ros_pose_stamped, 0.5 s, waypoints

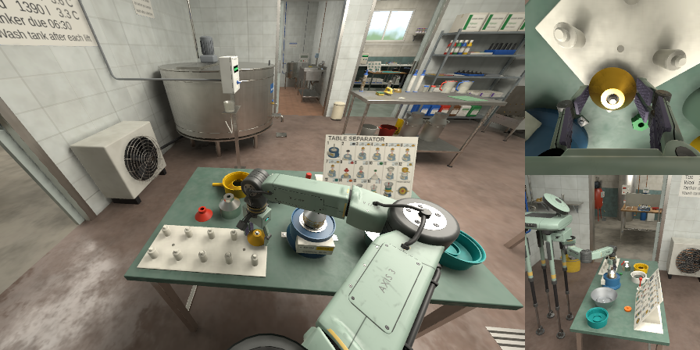R 640 49 26, 0 0 -100, 57 82 0, 74. Base. Camera 244 5 588, 81 5 -58, 6 -100 0
pose: {position: {x: 0.6400, y: 0.0492, z: 0.0263}, orientation: {x: -0.299, y: -0.954, z: 0.000, w: 0.002}}
gripper: {position: 0.0744}
base: {forward: 0.0000, left: 0.0000, turn_left: 0.000}

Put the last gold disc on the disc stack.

pose: {position: {x: 0.6400, y: 0.0492, z: 0.0763}, orientation: {x: -0.299, y: -0.954, z: -0.001, w: 0.000}}
gripper: {position: 0.0684}
base: {forward: 0.0000, left: -0.0002, turn_left: 0.000}
